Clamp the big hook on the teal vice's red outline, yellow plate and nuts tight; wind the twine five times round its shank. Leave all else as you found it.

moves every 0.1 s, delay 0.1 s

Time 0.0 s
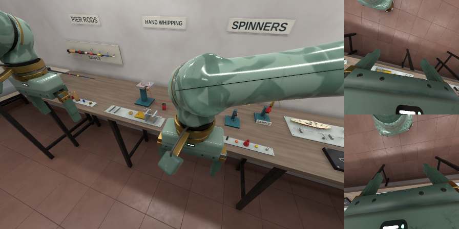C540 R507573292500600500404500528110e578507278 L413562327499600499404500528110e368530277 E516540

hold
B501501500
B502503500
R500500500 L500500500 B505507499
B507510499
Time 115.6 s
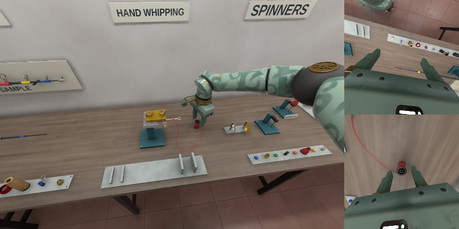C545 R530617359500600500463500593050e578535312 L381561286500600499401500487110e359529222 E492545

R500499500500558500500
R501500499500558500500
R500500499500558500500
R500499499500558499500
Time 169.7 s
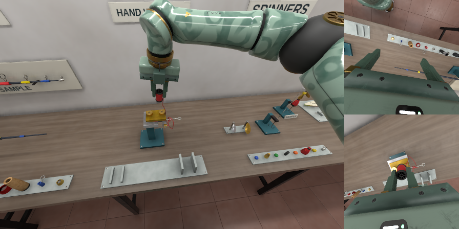C545 R485563343489598517599509511025e560514312 L381560286500600499401500487110e360529222 E492545

R493441479519458499500
R497442483520460497500
R499447486521463496500
R500458490518471496500
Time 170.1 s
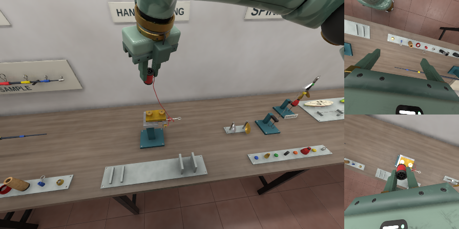C545 R481536333474590536568491573025e567497304 L381560286500600499401500487110e360529222 E492545

R501470494513480497500
R500484497507489498500
R500494499
hold
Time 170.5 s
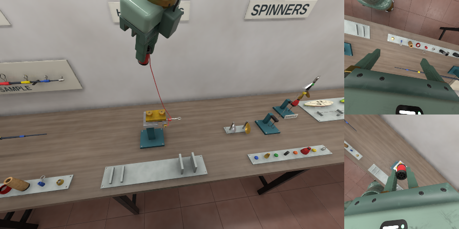C545 R481525331468585542547476585025e570494301 L381560286500600499401500487110e359529222 E492545

hold
hold
hold
R500498499
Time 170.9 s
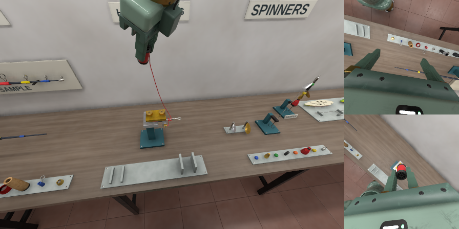C545 R481525331468585542547475585025e570494301 L381560286500600499401500487110e360529222 E492545

R500496499
R499494499500499500500
R499493499
R499494499
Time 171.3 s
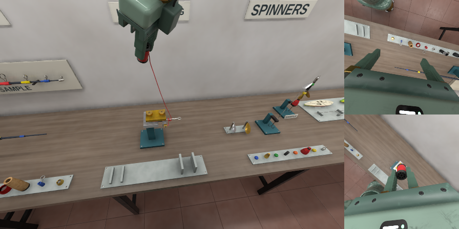C545 R481524331468585542547476585025e570493301 L381560286500600499401500487110e360529222 E492545

R499494500
R499494500
R499494499
R500494499
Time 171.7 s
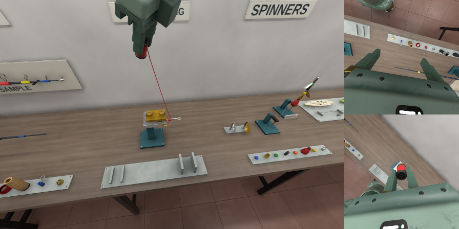C545 R481521331468585542547476585025e569492300 L381560286500600499401500487110e360529222 E492545

R500493499
R499493499
R499494499
R499494499
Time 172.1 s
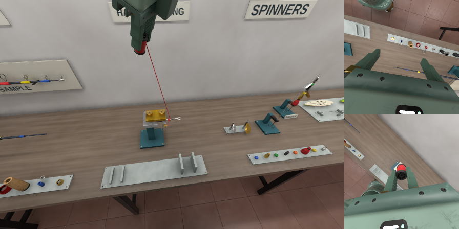C545 R480519330468585542546476585025e568491300 L381560286500600499401500487110e359529222 E492545

R499493499
R499493499
R499493499
R500500499
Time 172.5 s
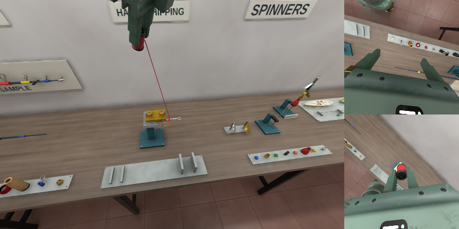C545 R480517330468585542546476585025e567489299 L381560286500600499401500487110e360529222 E492545

R501502499
hold
hold
hold
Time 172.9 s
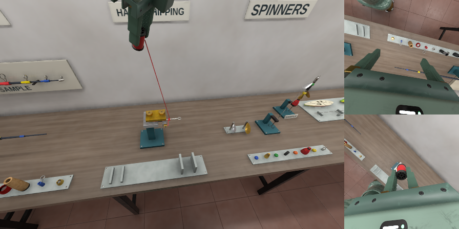C545 R480517330468585542546476585025e567490299 L381560286500600499401500487110e360529222 E492545

hold
R517502481502501502500
R532505462503501503500
R541508452
R540513452
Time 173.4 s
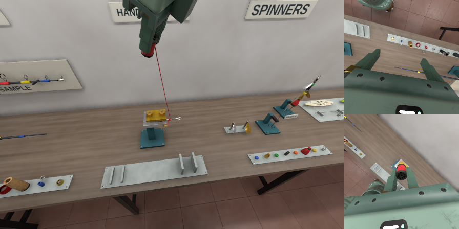C545 R488518320465582545548474584025e576490297 L381560286500600499401500487110e359529222 E492545

R536523456496500497500
R533532463493500495500
R525544483489500492500
R517555503487500489500
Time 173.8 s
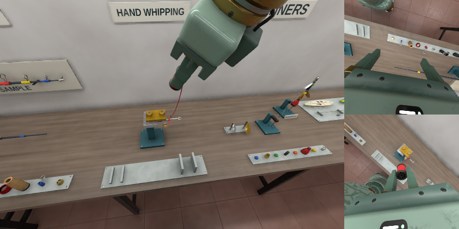C545 R503529304469586541547477585025e590493294 L381560286500600499401500487110e360529222 E492545

R509560515486500489500
R504559518486500490500
R502558518487500490500
R501558517488500490500
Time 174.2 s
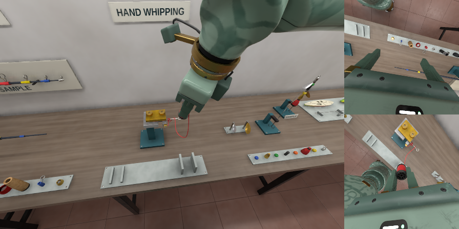C545 R506554310483596521544488589025e589504300 L381560286500600499401500487110e360529221 E492545

R503557519489500490500
R508555521489500491500
R518550525492500494500
R526545529496500496500
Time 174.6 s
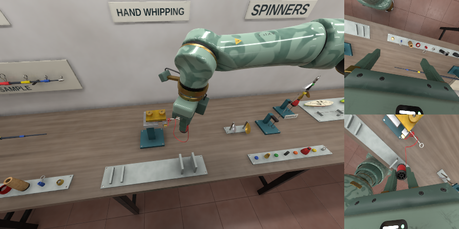C545 R508578319496600504543498590025e583515308 L381560286500600499401500487110e360529222 E492545

R531541532498500498500
R531539535498500498500
R527535542
R523531547
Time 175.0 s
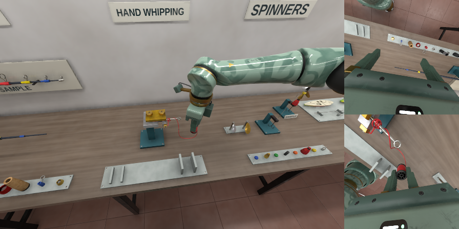C545 R522598336500600499543501590025e587527308 L381560286500600499401500487110e359529222 E492545

R520530548
R518531547
R513532538
R508531527
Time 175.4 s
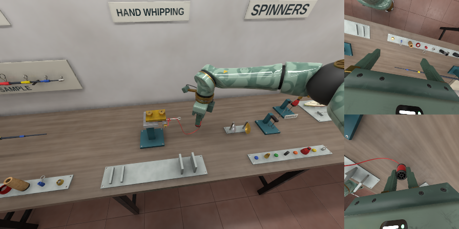C545 R529609353500600499543501590025e585533310 L381560286500600499401500487110e359529222 E492545

R503525515
R500518507
R499512502
R499509501
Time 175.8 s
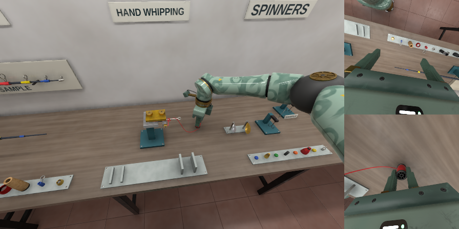C545 R530620358500600500543500590025e581540311 L381560286500600499401500487110e360529222 E492545

R499504501
hold
R500502500
hold
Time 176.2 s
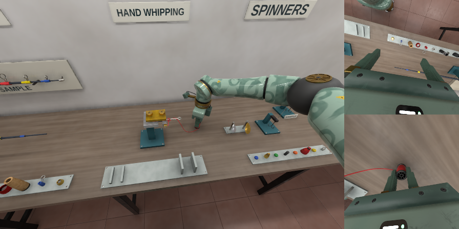C545 R530621359500600500543500590025e580542312 L381560286500600499401500487110e360529222 E492545

hold
hold
hold
R500500500
hold
hold
hold
R500500500
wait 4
R500500500500500500525
hold
hold
hold
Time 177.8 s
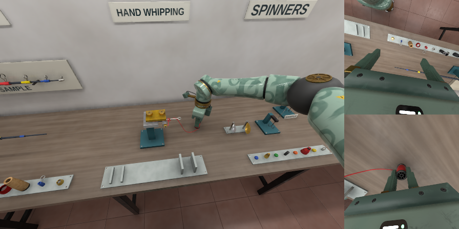C545 R530621359500600500543500590025e580542311 L381560286500600499401500487110e360529222 E492545

hold
hold
hold
hold
R500495499500507500500
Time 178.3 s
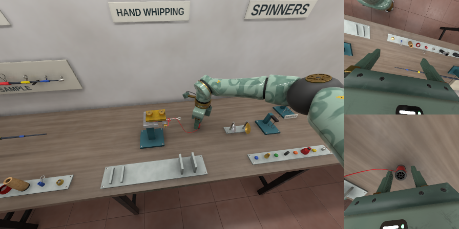C545 R530621359500600500543500590050e580542311 L381560286500600499401500487110e360529222 E492545

R500487500500522499500
R500488500500531499500
R500502500500531500500
R500511499500523500500
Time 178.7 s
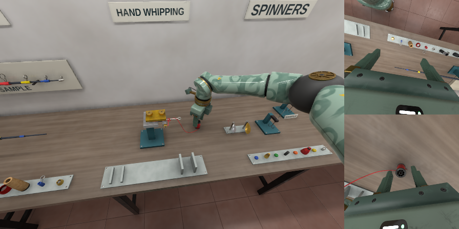C545 R530618359500600500565500576050e580540311 L381560286500600499401500487110e360529222 E492545

R500508500500512500500
hold
hold
R499501500501499500490
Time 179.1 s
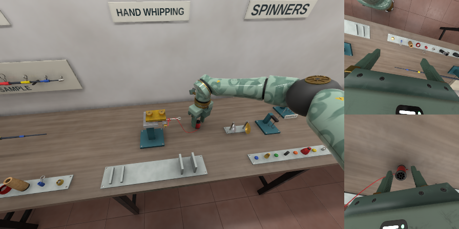C545 R530621359500600499580500560050e580543311 L381560286500600499401500487110e360529222 E492545

R498502500501498500460
R499502499500499500460
R499501499500499500490
R500501500500500500490
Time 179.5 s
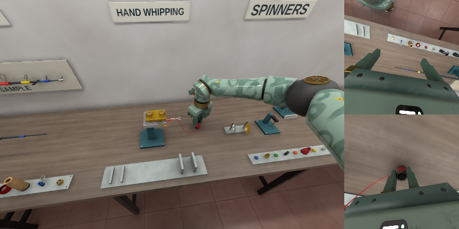C545 R530621359500600500579500561026e579543311 L381560286500600499401500487110e360529222 E492545

R499497500500500500490
R495476501
R488453502500497500500
R479448501500481500500
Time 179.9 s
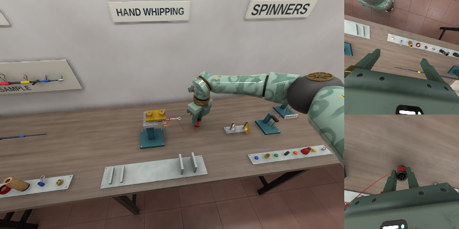C545 R528615359500600501579499561026e579541311 L381560286500600499401500487110e359529221 E492545

R471458500500463500500
R465469499499453500500
R463473497499451500500
R467471491501450500500
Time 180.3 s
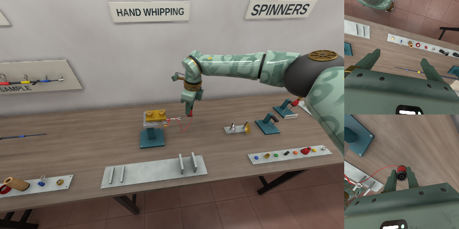C545 R515598359500600500536500593026e572530313 L381560286500600499401499487110e360529221 E492545

R474466484502450501500
R483460475503449501500
R490455468505450502500
R490451467508451502500
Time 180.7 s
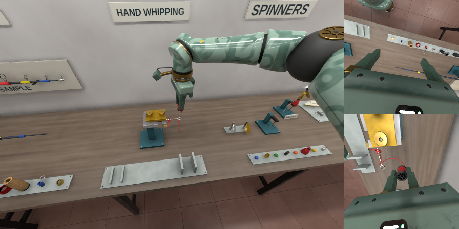C545 R505583351499600504464496593026e567520313 L381560286500600499401500487110e360529222 E492545

R486448471511452502500
R482445479514454502500
R480441486516456502500
R482439491518459501500
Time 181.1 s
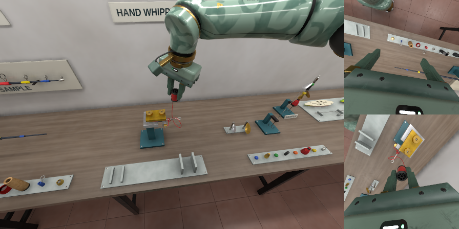C545 R499561341488598518413481546026e574507307 L381560286500600499401500487110e360529222 E492545

R484438494520461501500
R485440496521465500500
R485447496520469498500
R487458496516476497500
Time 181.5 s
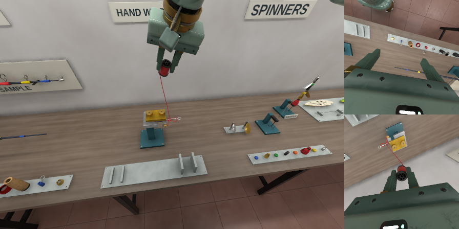C545 R492535338474590536404477488026e576496301 L381560286500600499401500487110e359529222 E492545

R490470496512483498500
R495484498
R499495500502497500500
hold
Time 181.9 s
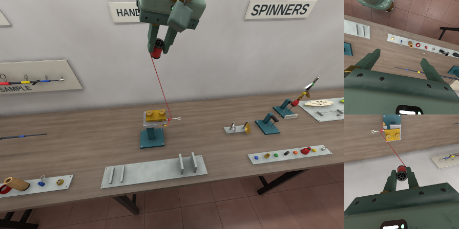C545 R489525337468585542408483465026e576491298 L381560286500600499401500487110e360529222 E492545

hold
R500499499
R500497499
R499495499
R499493499
